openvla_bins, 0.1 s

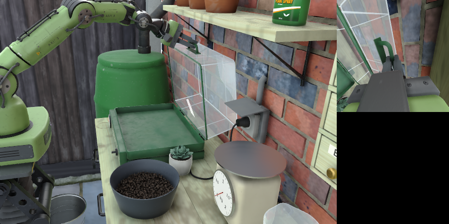R 98 -274 1214, 87 30 38, 41 -87 -25, 10. Camera 619, 1 -92 -38

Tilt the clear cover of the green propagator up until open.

132 128 129 128 129 126 1
